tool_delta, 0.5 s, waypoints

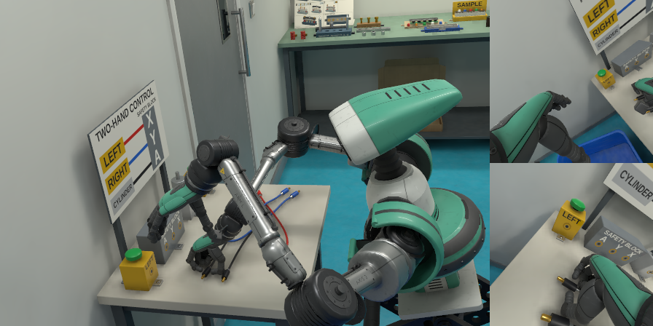R -206 896 1192, -5 99 -11, -92 0 39, 13, tips 17 27 106, 17 67 107, 6 43 74, -10 40 66, -21 39 60. L -197 613 962, 0 100 0, 97 0 -24, 96, tips 15 12 123, 21 -106 124, 4 -106 125, -13 -107 122, -28 -104 102. Base. Camera 892, -5 43 90, 99 12 0

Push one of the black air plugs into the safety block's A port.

R499498502500500500492t500504500i500492500m500500501r500500500l499500500 L500500500 B500500500
